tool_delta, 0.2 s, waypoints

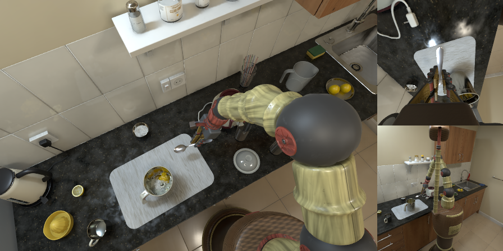R -8 885 326, -37 92 -11, 26 -2 -97, 8. Base. Camera 1062, -5 90 42, 100 5 0

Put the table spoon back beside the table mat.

R527491541501487498492 B500500500
